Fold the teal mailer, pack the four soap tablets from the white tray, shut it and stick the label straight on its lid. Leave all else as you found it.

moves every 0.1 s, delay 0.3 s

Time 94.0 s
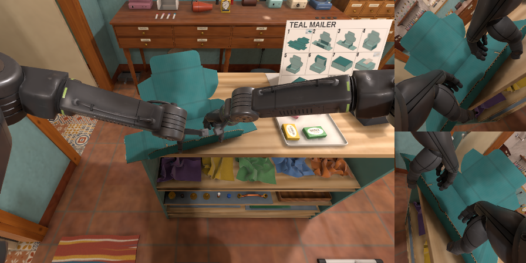C550 R514621348504600494442507581052t512507605i517571606m503572605r490572602l476574592e588544301 L486621339501600493509493401052t513493605i518429606m504429605r489428602l477429593e420543305 E500550

L500500499
Rt501502500i500498500m500497500r500497500l500498500 Lt500498500i500502500m500503500r500503500l500498499
Rt501504500i500496500m500495500r500495500l500496500 Lt500496500i500504500m500505500r500505500l500500499
Rt500504500m500495500r500495500l500496500 L500499499i500504500m500505500r500505500l500500499
Rt500504500i500496500m500495500r500495500l500496500 Lt500496500i500504500m500505500r500505500l499499499
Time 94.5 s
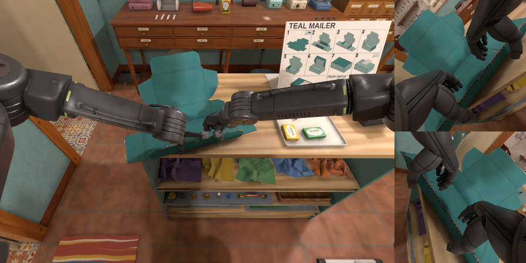C550 R514623348504600494442507581052t512507605i517571606m503572605r490572602l476574592e588546302 L486623339501600493510493401052t513493605i518429606m504429605r489428602l477429593e421544306 E500550

Rt500504500i500495500m500495500r500495500l500496500 Lt500496500i500505500m500505500r500505500l499498498
Rt500504500i500495500m500495500r500495500l500496500 Lt500496500i500505500m500505500r500505500
Rt500504500i500494500m500495500r500495500l500496500 Lt500496500i500506500m500505500r500505500l499494498
Rt500504500i500494500m500495500r500496500l500496500 Lt500496500i500506500m500505500r500505500
